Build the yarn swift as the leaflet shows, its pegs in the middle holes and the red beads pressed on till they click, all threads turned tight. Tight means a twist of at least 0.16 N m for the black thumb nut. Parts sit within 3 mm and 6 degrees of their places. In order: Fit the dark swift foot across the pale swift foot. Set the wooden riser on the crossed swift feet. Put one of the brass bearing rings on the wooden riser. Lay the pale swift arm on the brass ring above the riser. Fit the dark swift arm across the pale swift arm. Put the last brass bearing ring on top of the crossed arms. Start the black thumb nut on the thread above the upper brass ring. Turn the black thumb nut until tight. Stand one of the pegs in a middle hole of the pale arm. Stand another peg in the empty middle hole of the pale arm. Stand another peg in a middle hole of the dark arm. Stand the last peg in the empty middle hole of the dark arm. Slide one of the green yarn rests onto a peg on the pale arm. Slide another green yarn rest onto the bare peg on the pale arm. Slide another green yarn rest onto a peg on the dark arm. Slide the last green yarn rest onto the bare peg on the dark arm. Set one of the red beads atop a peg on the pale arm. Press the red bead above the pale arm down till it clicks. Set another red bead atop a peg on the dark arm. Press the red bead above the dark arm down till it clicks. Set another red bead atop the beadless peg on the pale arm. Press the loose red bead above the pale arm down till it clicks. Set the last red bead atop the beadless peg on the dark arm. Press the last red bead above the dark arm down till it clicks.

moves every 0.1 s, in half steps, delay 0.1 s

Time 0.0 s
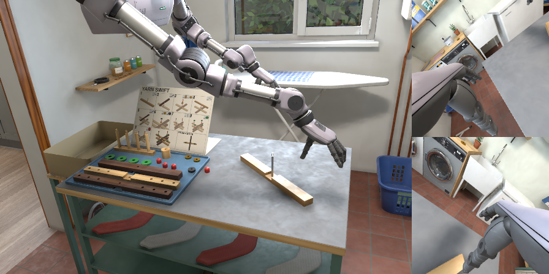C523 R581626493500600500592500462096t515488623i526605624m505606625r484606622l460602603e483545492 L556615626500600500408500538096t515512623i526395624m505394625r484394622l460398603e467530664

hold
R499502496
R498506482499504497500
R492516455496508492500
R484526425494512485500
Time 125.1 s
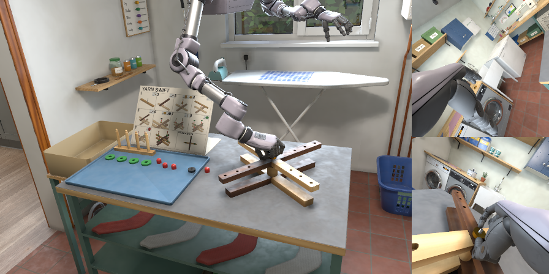C523 R549643529534593510592469477012t516526608i522563610m505545563r488543556l472540551e470559580 L649558671536591477462536585096t515512623i526395624m505394625r484394622l460398603e588523776

Rt500499500i500501500
hold
Rt500498500i500501500
Ri500502500
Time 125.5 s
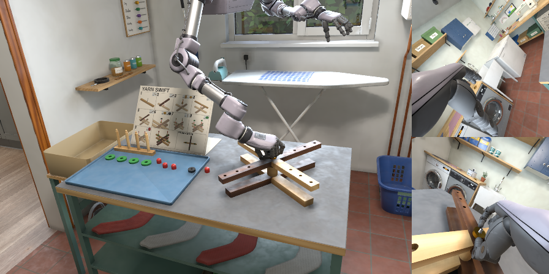C523 R549643529534594510592469477013t516526608i522563610m505545563r488543556l472540551e470559580 L649558671536591477462536585096t515512623i526395624m505394625r484394622l460398603e588523776

Rt500496500i500503500
R499504502t500492502i501508500m500499503r500499503l500499502
Rt500490501i501508500m500499507r500499505l500499504
Rt500490501m500499507r500499505l500499504
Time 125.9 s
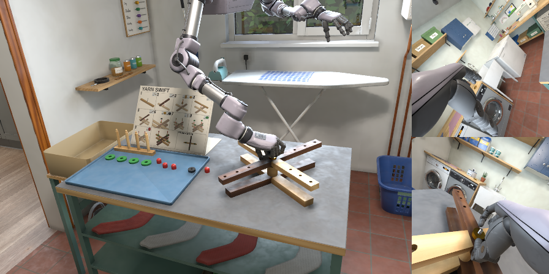C523 R550643529534593510592469477017t516524608i523566610m505545563r488542556l472540551e470559580 L649558671536591477462536585096t515512623i526395624m505394625r484394622l460398603e588523776

Rt499492500i500502499m500500506r500499505l500499505
Rt499493500m500500504r500499504
R494504504t499493500m500500503r500499503l500499503
R495486502l500499502
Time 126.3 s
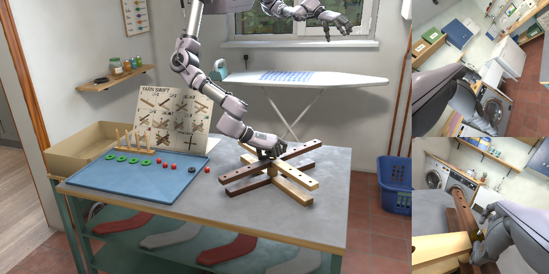C523 R550642529534593510592469477025t516519608i523573610m505544572r489541563l473539557e470559580 L649558671536591477462536585096t515512623i526395624m505394625r484394622l460398603e588523776

R495464502t499494500r500500501
R500448500t500501500
R502450501t500505499
R501468503t500506499
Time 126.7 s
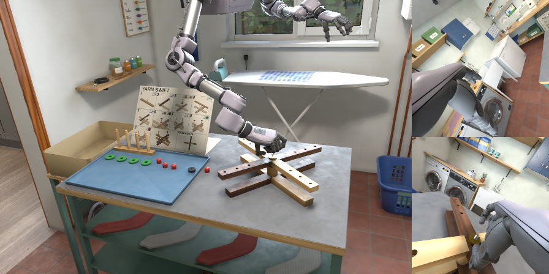C523 R549636529534593510592469477030t515513609i523573609m505543574r489540566l473538559e465557580 L649558671536591477462536585096t515512623i526395624m505394625r484394622l460398603e588523776

Rt500505500
hold
hold
hold
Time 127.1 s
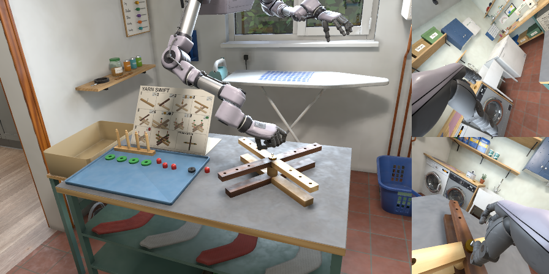C523 R549632530534593510592469477024t515519608i523573609m505543574r489540566l473538559e462556580 L649558671536591477462536585096t515512623i526395624m505394625r484394622l460398603e588523776

hold
Rt500498503i500503505m500500504
Rt500490512i501513514m500504523
Rt500478515i502525515m500527543
Rt500474510i502523508m500552543
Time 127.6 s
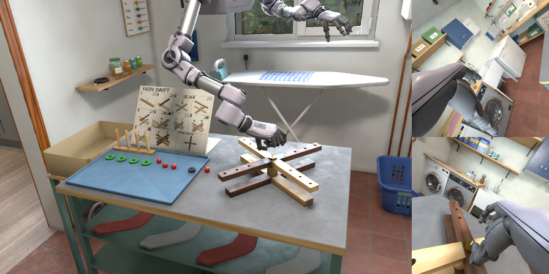C523 R549632530534593510592469477036t515513618i524584621m505545591r489540566l473538559e462556580 L649558671536591477462536585096t515512623i526395624m505394625r484394622l460398603e588523776

Rt500480502i502516500m500554524
hold
Rt500496499m500516500
hold
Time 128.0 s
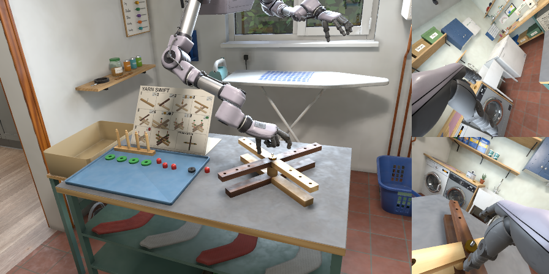C523 R549632530534593510592469477096t515490623i526605625m505600626r489540566l473538559e462556580 L649558671536591477462536585096t515512623i526395624m505394625r484394622l460398603e588523776

hold
R484500503499492502500t500506502i500498501m500498500
R463500508498484506500t500510501i500495501m500494500
R441498511496474507500t500511501i499492501m500491500
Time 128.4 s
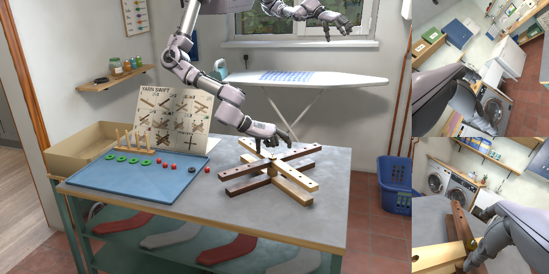C523 R547632530533594511593469480096t515491624i526604625m505605626r489540566l473538559e461556580 L649558671536591477462536585096t515512623i526395624m505394625r484394622l460398603e588523776

R433498517496466507500t500510500i499492500m500490500
R426500519497462509500t500509500i500495499m500490500
R423500520497462509500t500510500i500497498m500490500
R421500519495462509500t500511500i500496499m500490500
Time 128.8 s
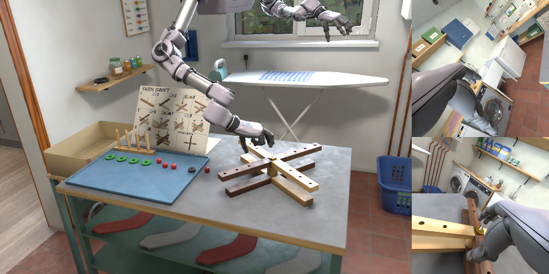C523 R533632534524596515597475504072t515505625i525592626m505592625r489540566l473538559e454549575 L649558671536591477462536585096t515512623i526395624m505394625r484394622l460398603e588523776

R421502519495460509500t500511500i499493500m500489500
R423508520494460506500t500503500i499490500m500489500
R423512522494460506500t500502500i499489500m500495500
R425518523492462506500t500502500i500495500m500497500
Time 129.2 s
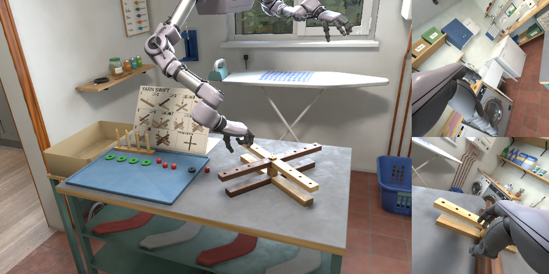C523 R518633537516598515594480529052t515515625i524585626m505580626r489540566l473538559e449543571 L649558671536591477462536585096t515512623i526395624m505394625r484394622l460398603e588523776

R425522521492462506500t501513498i500497499m500493498r500500499l500500499
R425526521492462504500t500499500i500498500m500499500r500500501l500500501
R425526521490462503500t500499500i500499500m500500501r500500501l500500501
R425526521490462505500t499496500i500498500m500503500
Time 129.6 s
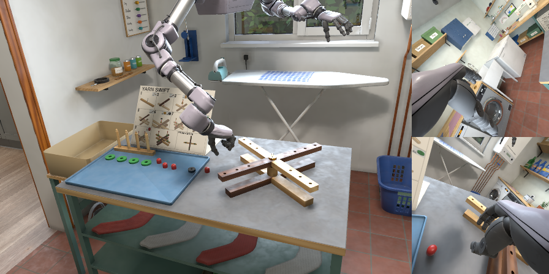C523 R502637542509599513582485555039t516521624i523578625m505574625r489540565l473538559e446541571 L649558671536591477462536585096t515512623i526395624m505394625r484394622l460398603e588523776

R423526522490460505500m500501500
R425524521490460505500l500500499
R425524521490462505500
R427526521492462504500
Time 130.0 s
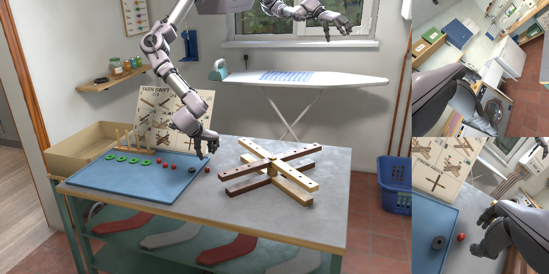C523 R484643546503600506562493579044t515518624i523576625m505577625r489540566l473538560e444541573 L649558671536591477462536585096t515512623i526395624m505394625r484394622l460398603e588523776

R430524520492464504500
R441520518492470504500
R456514512494478504500
R479508505497488503500
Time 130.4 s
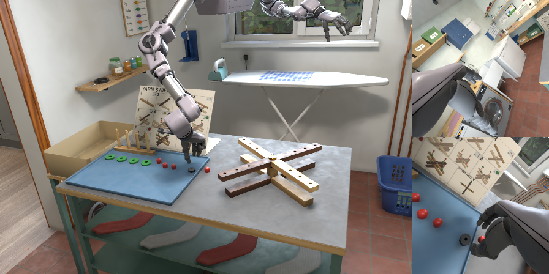C523 R470648550500600501542499591044t515518624i523576625m505577625r489540566l473538559e442541577 L649558671536591477462536585096t515512623i526395624m505394625r484394622l460398603e588523776

R493502502
hold
hold
hold
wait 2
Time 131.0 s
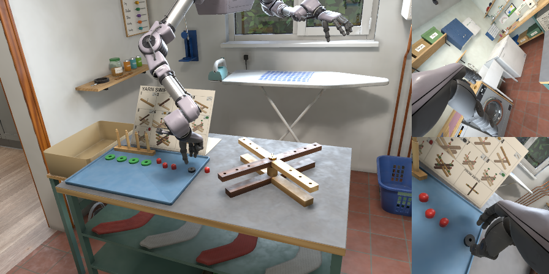C523 R469648551499600500538500592044t515518624i523576625m505577625r489540566l473538559e442542577 L649558671536591477462536585096t515512623i526395624m505394625r484394622l460398603e588523776

R501518498
R501538498499500497500
R503550499
R502550501
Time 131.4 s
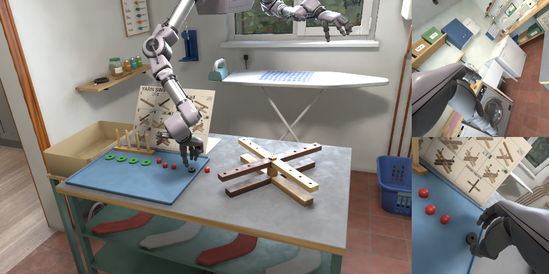C523 R469653550501600500539500592044t515518624i523576625m505577625r489540566l473538559e445545578 L649558671536591478462536585096t515512623i526395624m505394625r484394622l460398603e588523776

R503540499
R502528501
R498514499
hold
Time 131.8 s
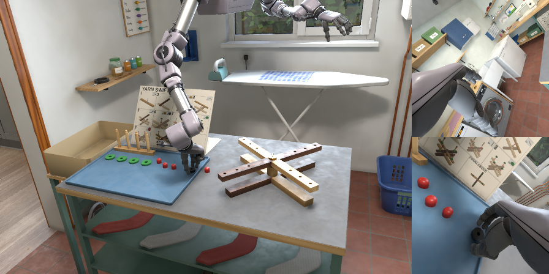C523 R469661550501600500539500592044t515518624i523576625m505577625r489540566l473538559e455552578 L649558671536591477462536585096t515512623i526395624m505394625r484394622l460398603e588523776

hold
hold
Rt500503500i500497500m500496500
Rt500505500i500495500m500495500
Rm500495500
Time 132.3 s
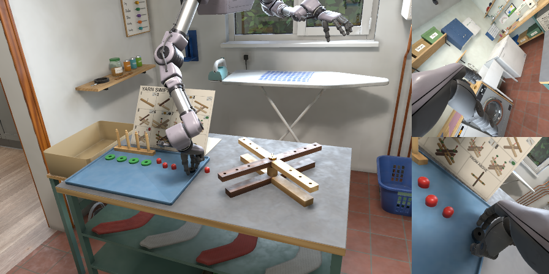C523 R469661550500600500538500592041t515519624i523575625m505574625r489540566l473538559e456552579 L649558671536591477462536585096t515512623i526395624m505394625r484394622l460398603e588523776

Rt500504500i500496500m500495500
Rt500503500i500496500m500495500
Rt500503500i500496500m500495500
Rt500503500i500496500m500495500
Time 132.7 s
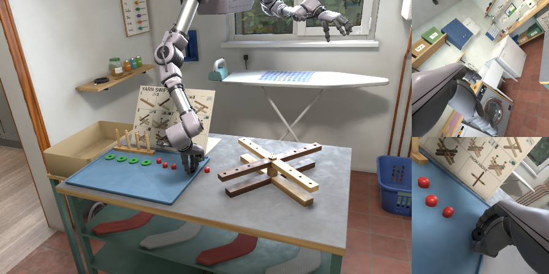C523 R469661550500600500538500592030t515524624i522569625m505568625r489540566l473538559e456552579 L649558671536591477462536585096t515512623i526395624m505394625r484394622l460398603e588523776

Rt500504500i500496500m500494500
Rt500499500i500496500m500500499
Rt500501500i500499500m500498499
Rt501512498i500496499m500494498r500500498l500500499
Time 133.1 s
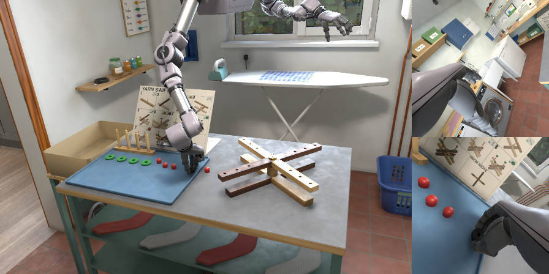C523 R469661550500600500538500592027t515523624i522565625m505565625r489540566l473538559e456552578 L649558671536591477462536585096t515512623i526395624m505394625r484394622l460398603e588523776

Rt502522494i499492497m500489496r500500497l500500497
Rt502521494i499491497r500500497
Rt502521494i499490497m500489496r500500497l500500498
R500490500i499489497r500500497l500500498
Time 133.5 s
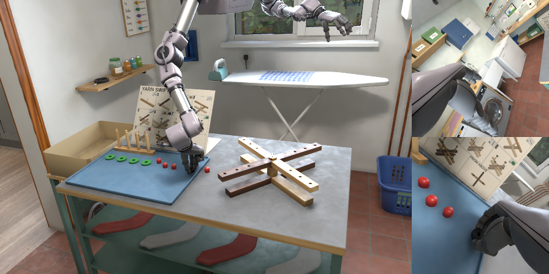C523 R469661550500600500538500592023t515527624i522565625m505564625r489540563l473538556e456552579 L649558671536591477462536585096t515512623i526395624m505394625r484394622l460398603e588523776

R500470500t502521494m500488496r500500497l500500498
R508448496t502522493r500500497l500500498
R522432493t502524492i499488496m500488495r500501497l500501498
R544426490t502526491i499487496m500487494r500501497l500501498
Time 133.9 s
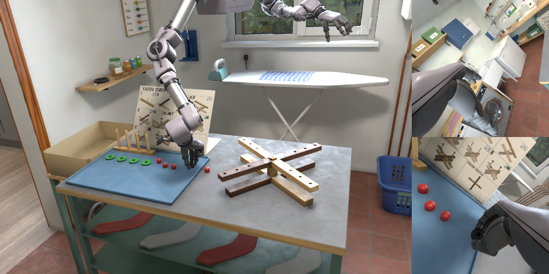C523 R470653550500600499538501592023t515526624i522565625m505563626r489540559l473538554e449548579 L649558671536591477462536585096t515512623i526395624m505394625r484394622l460398603e588523776

R562424485t502528490i499486495m500486493l500501498
R575428484r500501498
R581430479503498499500i499486496m500486494l500501499
R586440479503494499500t503528490r500501499
